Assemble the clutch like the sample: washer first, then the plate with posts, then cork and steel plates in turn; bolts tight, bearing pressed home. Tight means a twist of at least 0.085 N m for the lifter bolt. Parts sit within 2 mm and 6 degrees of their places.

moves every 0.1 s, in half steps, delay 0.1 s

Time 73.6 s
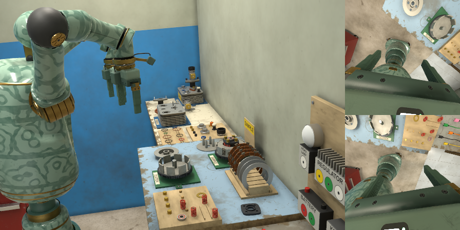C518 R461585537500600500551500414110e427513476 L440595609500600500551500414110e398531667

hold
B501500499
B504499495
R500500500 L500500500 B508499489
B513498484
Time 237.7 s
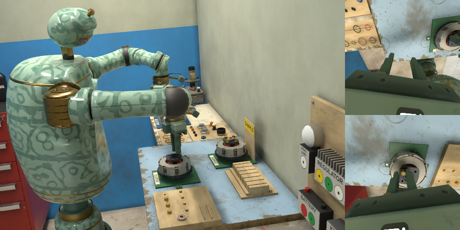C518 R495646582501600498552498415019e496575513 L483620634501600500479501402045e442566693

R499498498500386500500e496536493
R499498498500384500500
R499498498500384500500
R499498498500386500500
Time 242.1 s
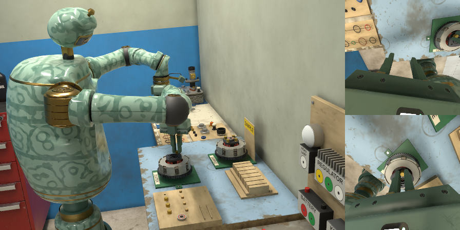C518 R496646582501600498594498466011e495580512 L483620634501600500479501402045e442566693

R496500500501616502500
R496500500500614500500
R496500500500606500500
R497500499501568502500
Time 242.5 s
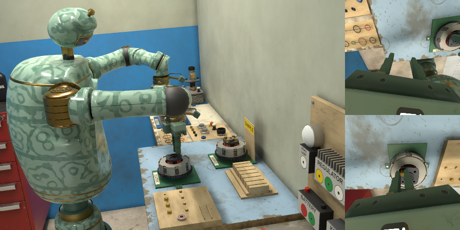C518 R496646582501600498524498403011e496573513 L483620634501600500479501402045e442566693

hold
hold
hold
R496498500498496501510
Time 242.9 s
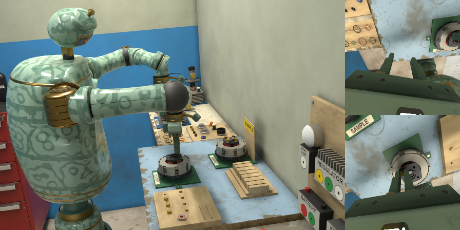C518 R496646582501600499494499400011e496571514 L483620634501600500479501402045e442566693

R496498500498486501508
R498498501500448500500
R500500500500406500500e500534491
R499502498500388500500
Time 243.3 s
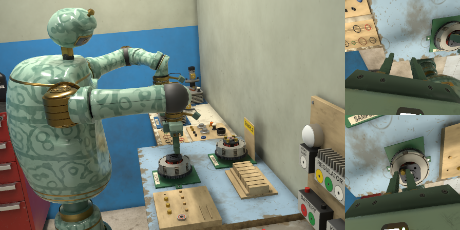C518 R495645583501600498512498401019e496572514 L483620634501600500479501402045e442566693

R498500501500386500500
R498498501500384500500
R500498500500384500500
R501498497500386500500
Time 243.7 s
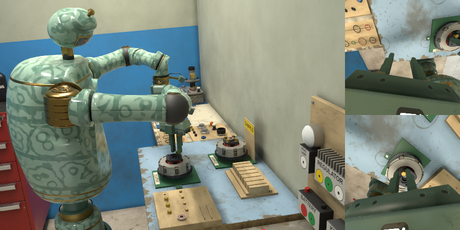C518 R495646583500600498589499454019e496579512 L483620634501600500479501402045e442566693

R501498497500386500500
R499498498500386500500e495534494
R499498498502386499500
R501498497502386499500
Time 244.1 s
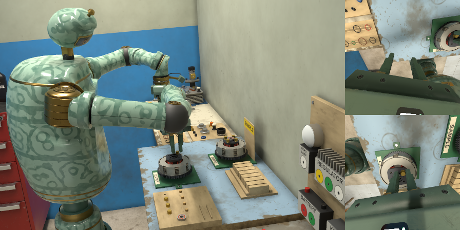C518 R495645582500600498593500538019e495586511 L483620634501600500479501402045e442566693

R501498497500384500500
R500498500500386500500
R500498500500384500500e490532503
R499498498499384498500
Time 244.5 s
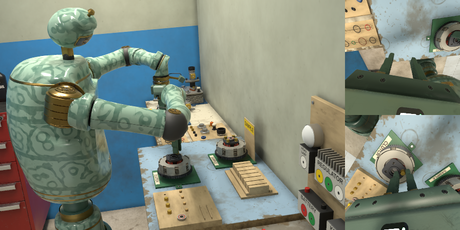C518 R496645582500600498530502595019e493591511 L483620634501600500479501402045e442566693

R499500498502386499500
R500500500502386499500
R502500499500388500500e488532503
R500500500500386500500
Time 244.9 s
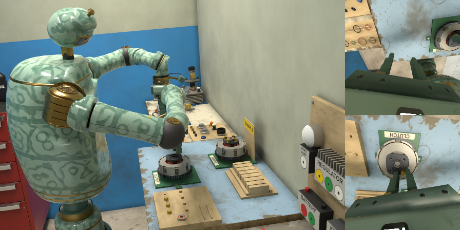C518 R496645582500600498446502584019e491598511 L483620634501600500479501402045e442566693

R500502500500386500500
R498502501502384499500e484532508
R498502501502384499500
R498502501500384500500e481534511
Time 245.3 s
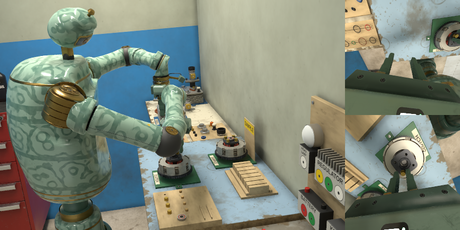C518 R495645582500600499401500513019e488605513 L483620634501600500479501402045e442566693

R498502501499394498500
R498502501500434500500
R498500501500478500488
R499498498500500500500
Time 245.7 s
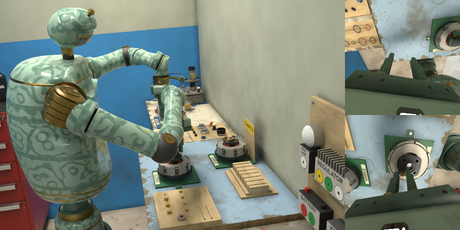C518 R495646583500600498411500454019e485611515 L483620634501600500479501402045e442566693

R499498498500514500500
R499498498500552500500
R499496498500592500500
R499496498500610500500e516470492
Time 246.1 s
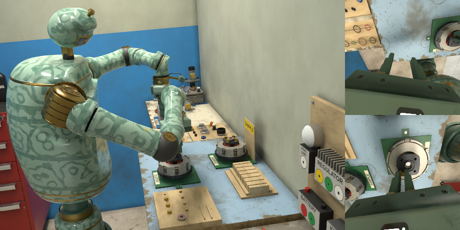C518 R495646582500600498402500478011e486609514 L483620634501600500479501402045e442566693

R501494497499616498500
R501494497499614498500
R499494498500614500500e515470495
R500494500500614500500
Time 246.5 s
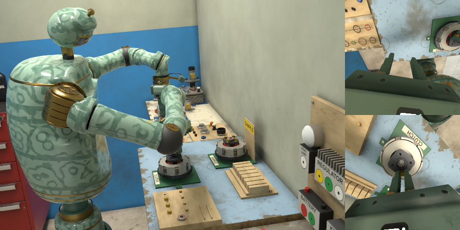C518 R496646582501600498421502561011e489602512 L483620634501600500479501402045e442566693

R500494500498614501500
R500494500500614500500e511468499
R500494500500614500500
R498494501500614500500
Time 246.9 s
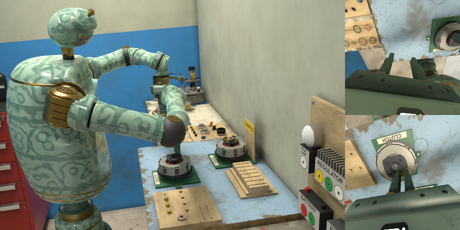C518 R495646582500600499496501600011e492596511 L483620634501600500479501402045e442566693

R498496501497616499500
R498496501497616499500e506472504
R498496501500614500500
R496498502500614500500
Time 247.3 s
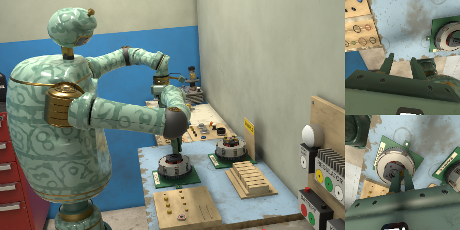C518 R496646582501600498566501575011e494590511 L483620634501600500479501402045e442566693

R496498502500614500500
R496500502498616501500
R496500500498614501500
R496500500500616500500
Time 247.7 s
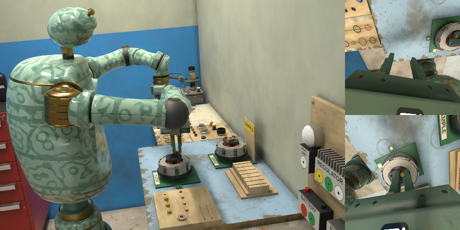C518 R496646583501600498599499487011e495583512 L483620634501600500479501402045e442566693

R496500500501616502500e504478503
R496500500501614502500
R496500500501614502500
R497500499499614503500
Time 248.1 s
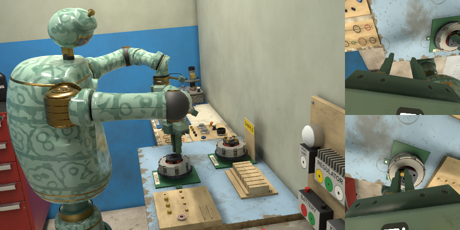C518 R496646582501600498553498415011e496577513 L484620634501600500479501402045e442566693

R497498499498606501500
R497498499500566500500
R497498499500524500500
hold
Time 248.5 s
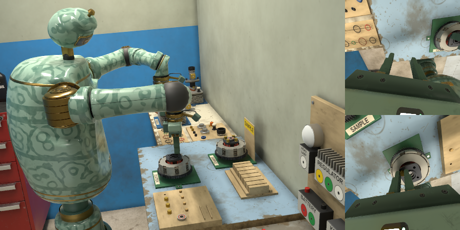C518 R496646582501600498496498400011e496571514 L483620634501600500479501402045e442566693

hold
R497498499500496500510
R497498499500486500508
R498500501500448500500
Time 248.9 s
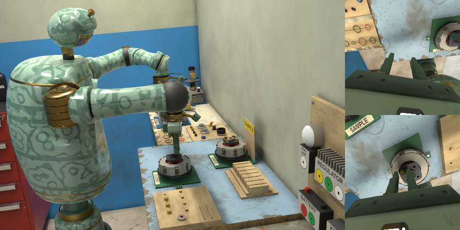C518 R496646582501600498496498400020e496571514 L483620634501600500479501402045e442566693

R498500501500406500500
R500500500500388500500e498538492
R500500500500386500500
R499500498500386500500
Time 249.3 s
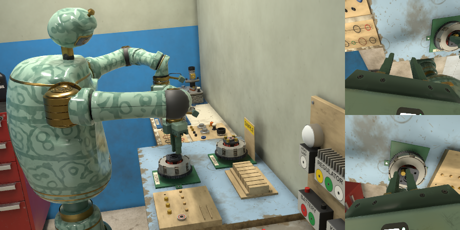C518 R495646583501600498561498421019e496576513 L483620634501600500479501402045e442566693

R497498499500386500500
R500498500500386500500
R500498500500384500500
R499498498500386500500e496534495
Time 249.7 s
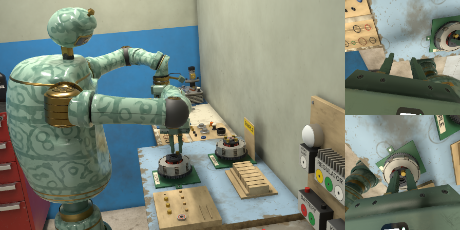C518 R495646582500600498600500495019e495582512 L483620634501600500479501402045e442566693

R501498497502386499500
R501498497502386499500
R499498498500386500500
R500498500499384498500
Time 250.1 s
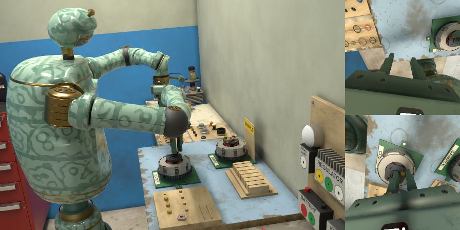C518 R495645582500600499568501573019e494589511 L483620634501600500479501402045e442566693

R502498499499386498500e489532501
R501500497500386500500
R499500498500384500500
R500500500500386500500
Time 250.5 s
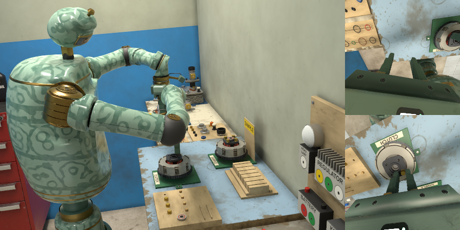C518 R496645582500600498498502600019e492595511 L483620634501600500479501402045e442566693

R500500500500386500500
R500500500502386499500e487534504
R500500500502386499500
R498502501500386500500
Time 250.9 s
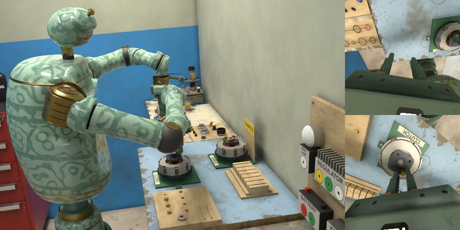C518 R496645582501600498416501554019e490601512 L483620634501600500479501402045e442566693

R498502501500384500500e485532510
R498502501500384500500
R498502501500392500500
R500502500500434500500
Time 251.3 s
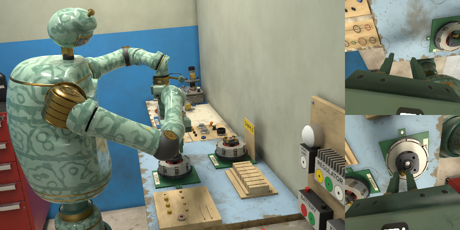C518 R495646583500600498404500471019e487608514 L483620634501600500479501402045e442566693

R499500498500478500488
R497500499500500500500
R500498500500514500500e498502501
R500498500500552500500
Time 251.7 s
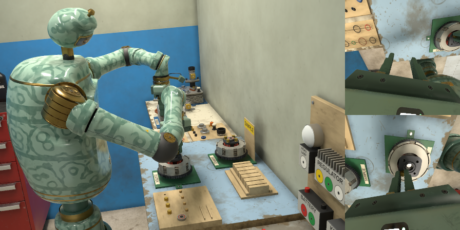C518 R495646582500600498411500455011e486610514 L483620634501600500479501402045e442566693

R499496498500592500500
R499494498500612500500
R499494498499614498500e516470492
R500494500499616498500
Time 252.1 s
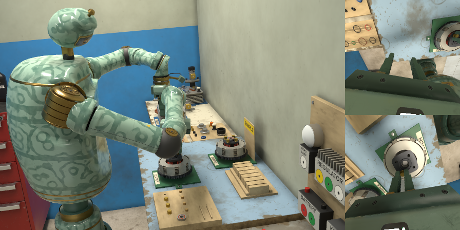C518 R495646582500600498402501521011e488606513 L484620634501600500479501402045e442566693

R500494500500616500500
R500494500500614500500
R500494500500614500500e512470497
R500494500500614500500
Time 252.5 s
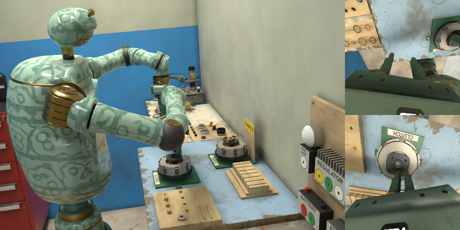C518 R495646582500600498454502589011e491599511 L483620634501600500479501402045e442566693

R498494501500614500500
R498494501497616499500
R498494501497614499500e508470503
R498496501500614500500
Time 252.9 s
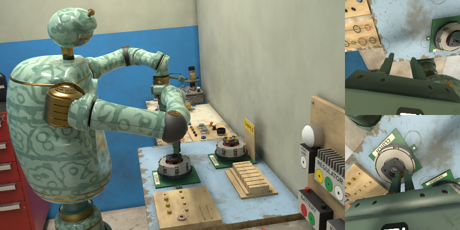C518 R495646582501600498538502592011e493593511 L483620634501600500479501402045e442566693

R498496501500616500500
R498498501500616500500
R496498502500614500500
R496498500498614501500
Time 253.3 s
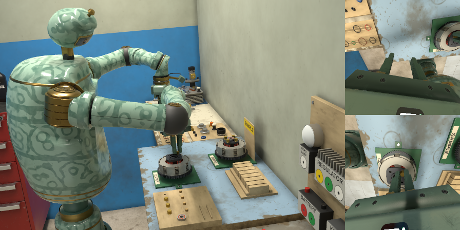C518 R496646582501600499596500530011e494587511 L483620634501600500479501402045e442566693

R496498500498614501500e503476505
R496500500500614500500
R496500500501614502500
R496500500501614502500
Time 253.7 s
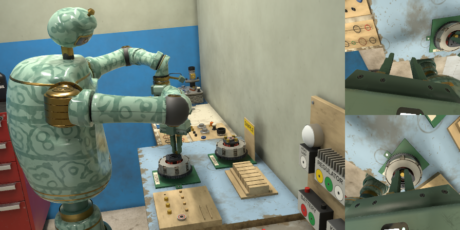C518 R496646582502600498584498446011e495581512 L484620634501600500479501402045e442566693

R496500500499614503500
R496498500499614503500
R496498500500608500500
R496498500500566500500
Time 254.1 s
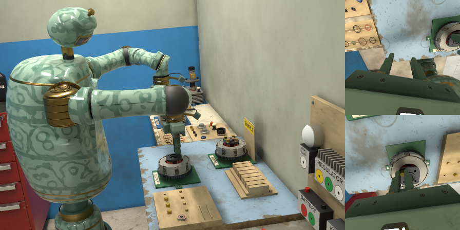C518 R496646582501600498513498401011e496573514 L484620634501600500479501402045e442566693

hold
hold
R496498500501500502500
R496498500501500502510
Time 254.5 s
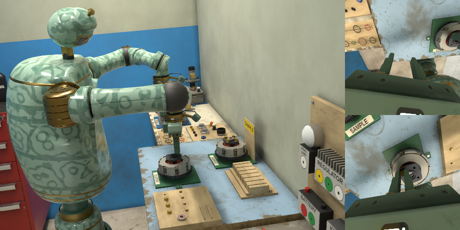C518 R496646582501600498494498400011e496571514 L484620634501600500479501402045e442566693

R496498500500496500508
R496498500500486500500
R500500500500446500500
R500500500501406502500e501534493
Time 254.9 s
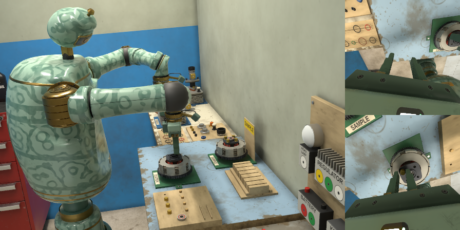C518 R495646582501600498504498400019e496571514 L483620634501600500479501402045e442566693

R499500498500390500500
R497500499500386500500
R498498501500386500500
R500498500500384500500
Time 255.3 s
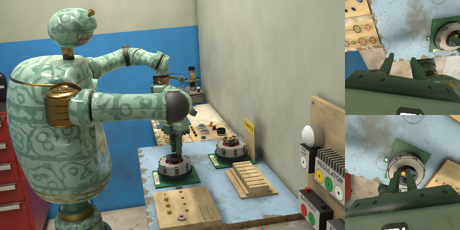C518 R495646583500600498576499435019e496578512 L483620634501600500479501402045e442566693

R500500500500384500500
R499500498500384500500e494536496
R499498498502384499500
R499498498502384499500
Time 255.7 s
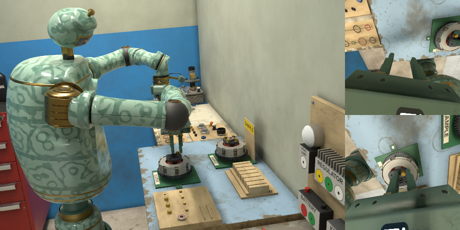C518 R495646582500600498599500517019e495584512 L483620634501600500479501402045e442566693

R499498498499386498500
R502498499499386498500
R500498500500386500500e493532499
R501498497500384500500
